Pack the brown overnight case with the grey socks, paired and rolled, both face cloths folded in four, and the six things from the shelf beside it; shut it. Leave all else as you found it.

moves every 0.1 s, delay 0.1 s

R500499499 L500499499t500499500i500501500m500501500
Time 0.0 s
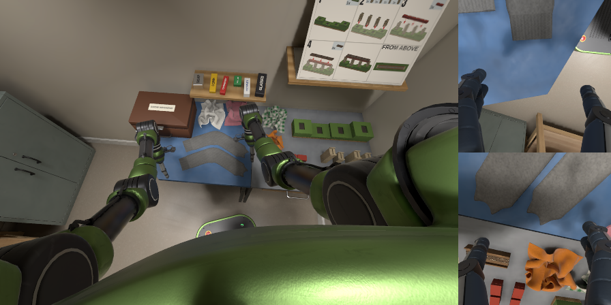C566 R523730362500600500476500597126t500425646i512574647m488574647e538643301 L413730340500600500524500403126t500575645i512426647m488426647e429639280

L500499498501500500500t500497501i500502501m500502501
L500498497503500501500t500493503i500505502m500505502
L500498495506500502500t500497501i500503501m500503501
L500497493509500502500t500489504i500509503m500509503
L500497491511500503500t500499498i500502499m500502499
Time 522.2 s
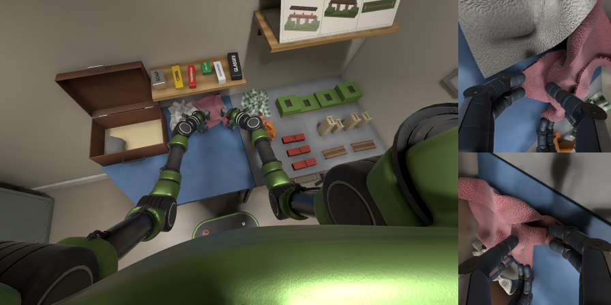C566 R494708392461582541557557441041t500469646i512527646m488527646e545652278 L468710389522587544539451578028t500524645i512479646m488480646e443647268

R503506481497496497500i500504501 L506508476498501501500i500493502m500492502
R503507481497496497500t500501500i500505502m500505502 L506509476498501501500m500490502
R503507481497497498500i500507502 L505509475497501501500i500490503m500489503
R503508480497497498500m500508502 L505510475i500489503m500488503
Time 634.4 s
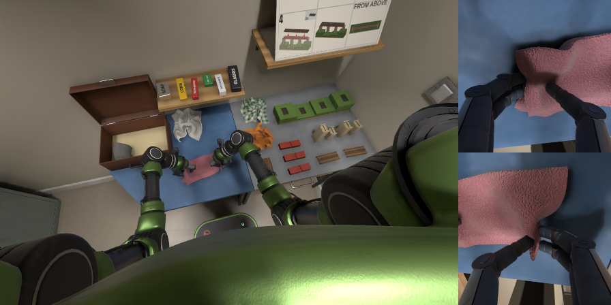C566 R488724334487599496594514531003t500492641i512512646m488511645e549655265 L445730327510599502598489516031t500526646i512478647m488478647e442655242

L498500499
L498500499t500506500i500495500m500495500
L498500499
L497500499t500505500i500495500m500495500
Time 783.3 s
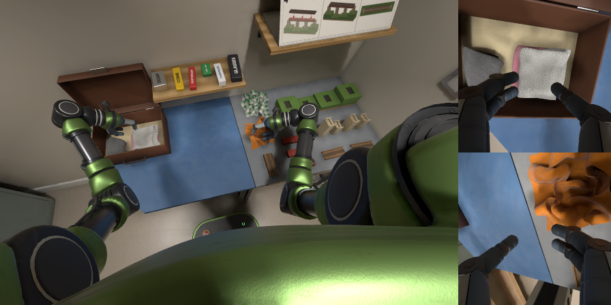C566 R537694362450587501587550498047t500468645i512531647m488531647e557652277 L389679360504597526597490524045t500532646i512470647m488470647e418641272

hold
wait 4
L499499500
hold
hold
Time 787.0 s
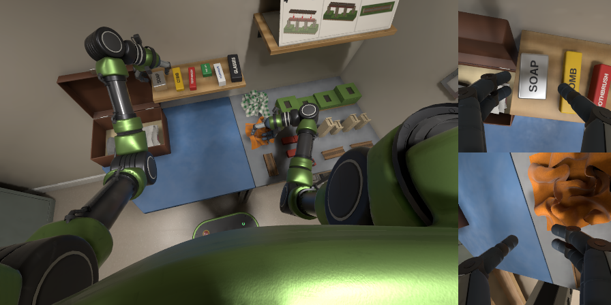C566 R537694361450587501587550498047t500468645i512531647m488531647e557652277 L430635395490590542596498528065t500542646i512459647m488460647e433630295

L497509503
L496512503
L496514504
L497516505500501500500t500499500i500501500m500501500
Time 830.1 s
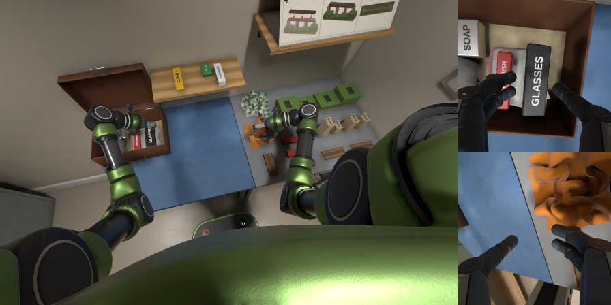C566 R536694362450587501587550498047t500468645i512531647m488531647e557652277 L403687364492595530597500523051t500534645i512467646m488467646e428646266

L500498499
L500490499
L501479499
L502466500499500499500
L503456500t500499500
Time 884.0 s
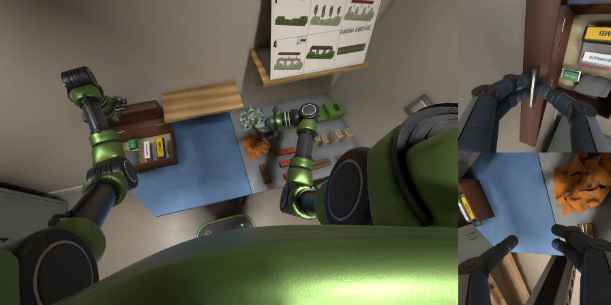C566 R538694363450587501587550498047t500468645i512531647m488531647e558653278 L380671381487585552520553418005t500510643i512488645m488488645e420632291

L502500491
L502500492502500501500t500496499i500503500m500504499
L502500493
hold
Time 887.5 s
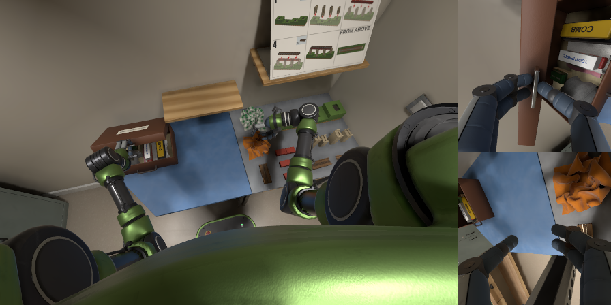C566 R538694363450587501587550498047t500468645i512531647m488531647e558653279 L388694347481554582512584448007t500512644i512488645m488487646e443654240

L503518487508500502500t500500499
L503518487508500502500
L503519488508500501500
L503519488507500502500
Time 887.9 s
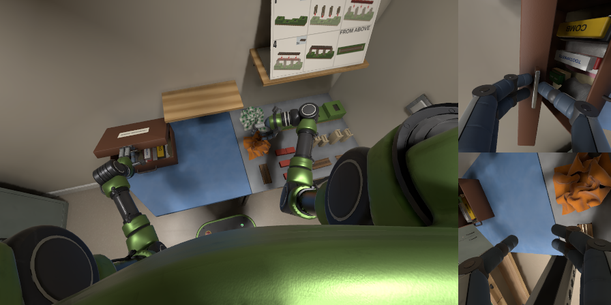C566 R538694363450587501587550498047t500468645i512531647m488531647e558653279 L389700343480546587511589455008t500513644i512488645m488487646e448654233

L503519489508500502500
L503520489507500502500t500499500
L502519490508499501500
L502520491507499501500
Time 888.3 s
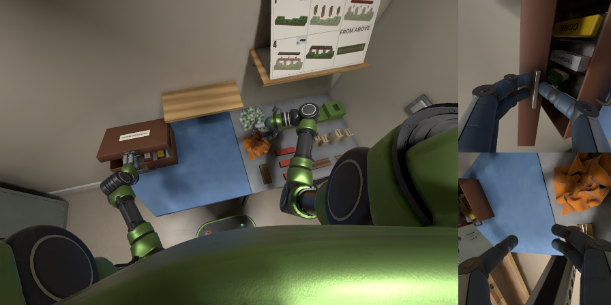C566 R538694363450587501587550498047t500468645i512531647m488531647e558653279 L390707340479538590509593463008t500513644i512488645m488487646e451654229

L502520492507500502500t500498500
L502520492507500502500
L502520493507500502500
L501519494507500502500
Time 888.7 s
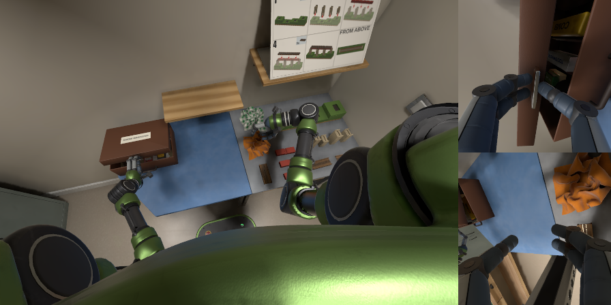C566 R538694363450587501587550498047t500468645i512531647m488531647e558653279 L390714338478529593507596471008t500512644i512488645m488487646e453654227

L501517495506500502500
L501514495505500501500
L501510496
L500505497502500500500
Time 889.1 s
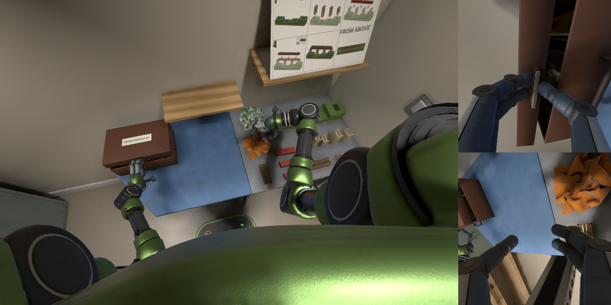C566 R538694363450587501587550498047t500468645i512531647m488531647e558653279 L391719337478522595505597478007t500512644i512488645m488487646e453654227

hold
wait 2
Lt500498499
L500501499
L501502499
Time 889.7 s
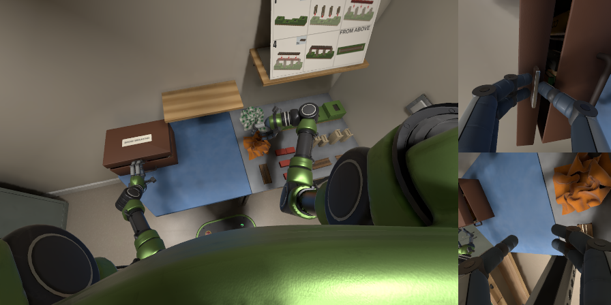C566 R538694363450587501587550498047t500468645i512531647m488531647e558653279 L391720336478522595505598479007t500512644i512488645m488487646e453654228

L501503499
L501503498
L500504498501500501500
L500503498
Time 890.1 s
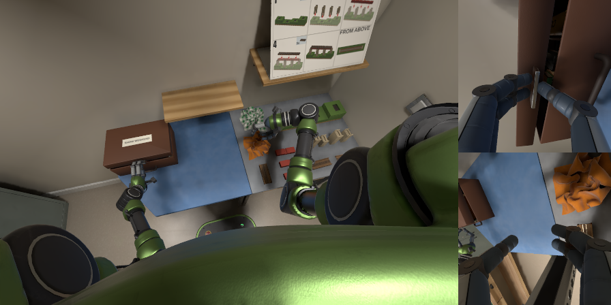C566 R538694363450587501587550498047t500468645i512531647m488531647e558653279 L391722336478521595505598479007t500512644i512488645m488487646e453654228

L500503498
L500503498t500499499
L501504498
L501504498
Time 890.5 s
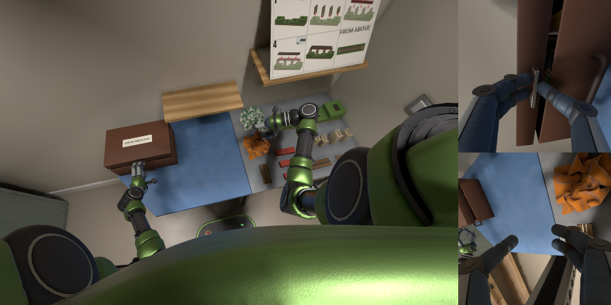C566 R538694363450587501587550498047t500468645i512531647m488531647e558653279 L391723336478520595505598480007t500511643i512488645m488487646e452654228

L500504499501499500500
L500503499t500501500
L500504499t500501501i500500501
L500504498
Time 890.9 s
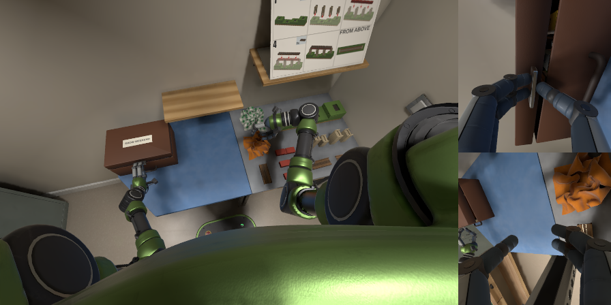C566 R538694363450587501587550498047t500468645i512531647m488531647e558653279 L391724336477520595505598481007t500511643i512488645m488487646e452654229

L500504499m500501500
L500505499
L500505499i500503499
L500506499501500500500m500503499
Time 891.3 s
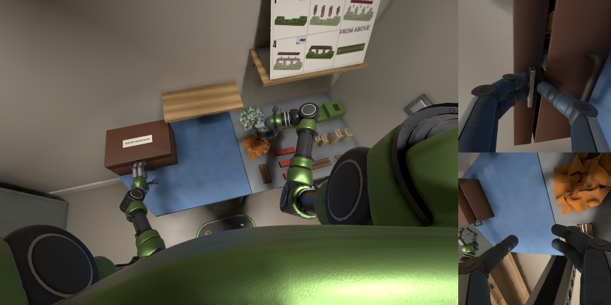C566 R538694364450587501587550498047t500468645i512531647m488531647e558653279 L391726336477519595505598481010t500512644i512485647m488485646e451654229

L500506499m500504499
L500506500500500500500i500505498m500505499
L500507500i500507498m500506499
L500507500m500507498
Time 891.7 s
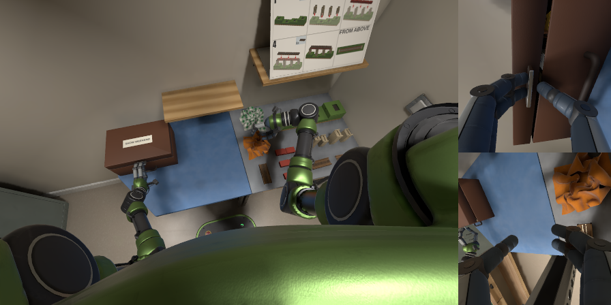C566 R535695360450587501587550498047t500468645i512531647m488531647e555653276 L388727332476518595504598482011t500512644i512484646m488484647e448654226

L500507500i500508498m500507498
L500507500m500507498
Li500508497m500507498
Li500509497m500508498
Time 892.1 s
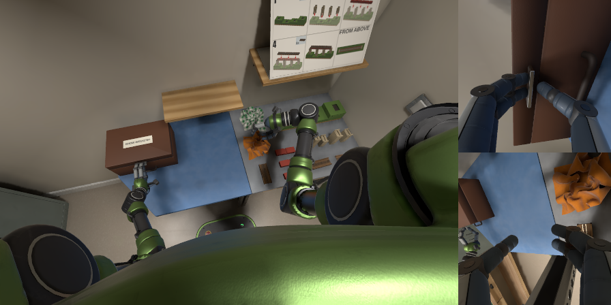C566 R536693362450587501587550500047t500468645i512531647m488531647e558652278 L390727331475518595504598483010t500512644i512485646m488485646e451653227

Li500510497m500509497
hold
Li500511497m500510497
Li500512496
Lm500511497
L500504500i500513496m500511496
L500503500
L500503500i500513496m500512496
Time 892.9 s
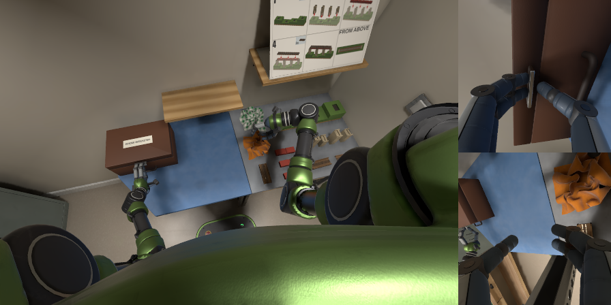C566 R536693362450587501587550500047t500468645i512531647m488531647e557652278 L389727331475518595504598483009t500512644i512486646m488486646e451653228

L500503499
Li500513496
hold
hold
L500504499
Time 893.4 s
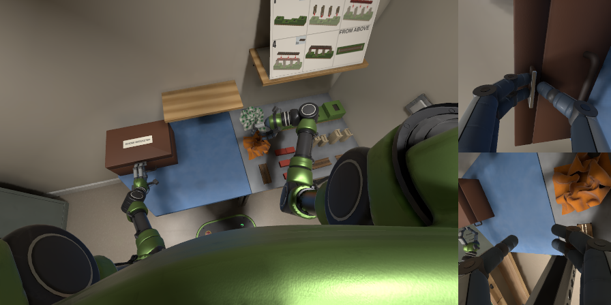C566 R536693362450587500587550500047t500468645i512531647m488531647e557652278 L389726331475518595504598483007t500512644i512488646m488488646e451653227

L500503499i500511495
L500502499
L500501499
L501501499m500508497
L501501498m500507497
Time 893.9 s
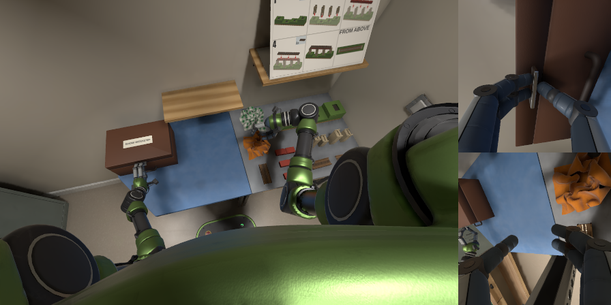C566 R535695360450587501587550498047t500468645i512531647m488531647e555653276 L387727332476518595504598482005t500512644i512490645m488490645e448654227

L501501498i500508497m500505498
Li500507497
Li500506498m500504499
Li500505498m500503499
Lm500502499
Li500504499
Lm500501499
L500501498i500503499
Lm500500499
L500500498i500502499m500501500
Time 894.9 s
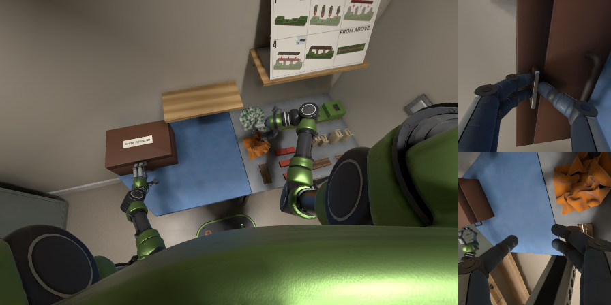C566 R538694363450587501587550498047t500468645i512531647m488531647e558653279 L391726336477519595504598482005t500512644i512490645m488490645e451654230

Lm500500501
L500499498
Li500501499m500499500
L500498499
Lm500498500
L501498499i500500499
L500498499i500499501
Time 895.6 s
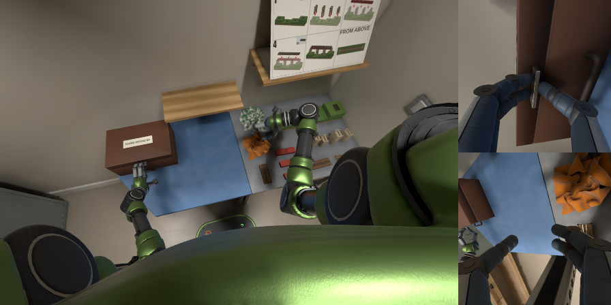C566 R538694363450587501587550498047t500468645i512531647m488531647e558653279 L391726336477519595504598481006t500512644i512490644m488489645e451654229

L500498499i500498501
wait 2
Lt500498499
hold
Lt500499499i500498501m500499501
hold
L500500499t500501499i500496500m500497500
Li500497500
L500501499t500502499i500496500m500496500
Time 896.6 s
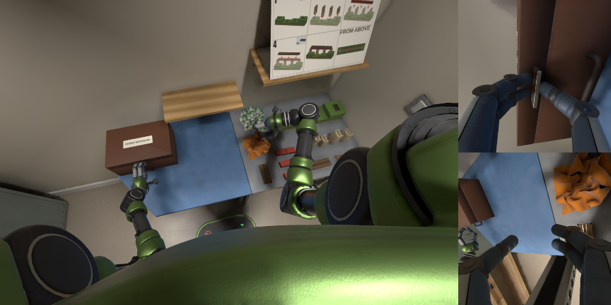C566 R538694363450587501587550498047t500468645i512531647m488531647e558653279 L391726336477519595504598482010t500514644i512487646m488486646e452654229

Lt500506501i500495501m500495501
L500501499t500506502i500495501m500495501
Lt500505502
Lt500506501i500495500m500495500
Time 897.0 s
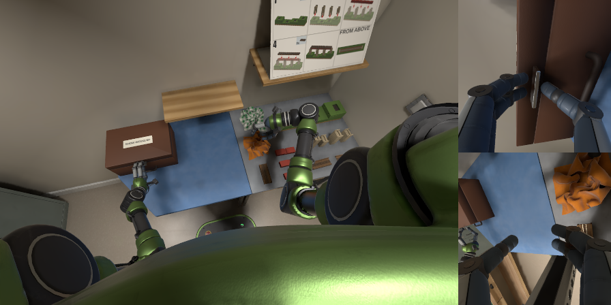C566 R538694363450587501587550498047t500468645i512531647m488531647e558653279 L391726336477519595504598482020t500519644i512482646m488482646e451654229

L501500499i500496500
hold
hold
L500500498t500503500i500496500m500497500
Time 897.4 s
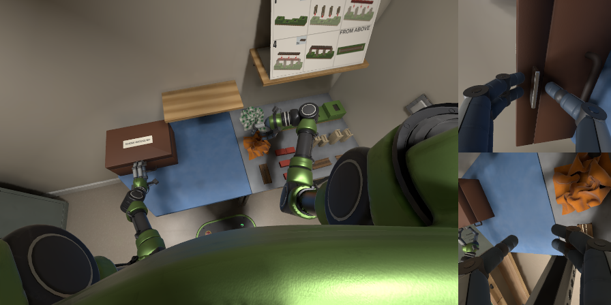C566 R538694363450587501587550498047t500468645i512531647m488531647e558653279 L391726336477519595504598482030t500524645i512477646m488477646e451654229

L501499494m500497500
L502499490t500504500i500495500m500496500
L503498484t500504500m500496500
L504498480t500504500i500496500m500496500
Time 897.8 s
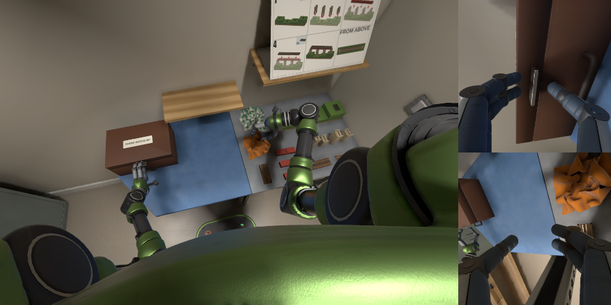C566 R538694363450587501587550498047t500468645i512531647m488531647e558653279 L391726334477519595504598481037t500528645i512473646m488474647e452654229

L505498478t500504500i500496500m500496500
L505497479499500500500t500504500i500496500m500496500
L505496481498500500500t500504500i500495500m500495500
L504494482497500499500t500504500
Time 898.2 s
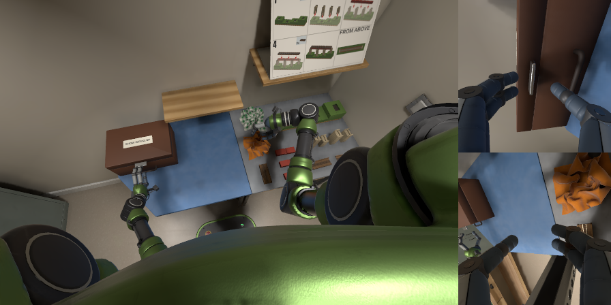C566 R538694363450587501587550498047t500468645i512531647m488531647e558653279 L393725327477520595505598481046t500532645i512469646m488469647e456653225

L504492483497500499500t500505500i500495500m500495500
L504490483496500499500m500496500
L505488483496500499500t500505500i500495500m500495500
L505487483496500499500m500496500
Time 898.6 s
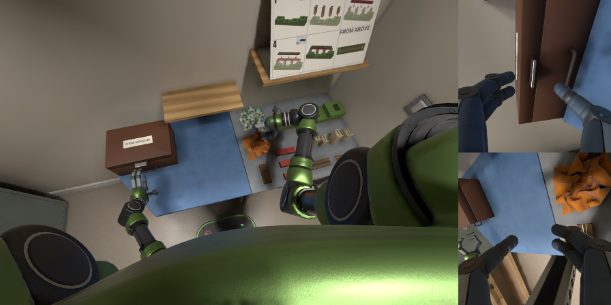C566 R538694363450587501587550498047t500468645i512531647m488531647e558653279 L394723321477524594506597476056t500537645i512464646m488464647e461652221

L505486483496500499500t500505500i500494500m500494500
L505485483496500499500i500496500m500496500
L506484482496500499500t500505500i500494500m500494500
L505485482496500499500i500496500m500496500
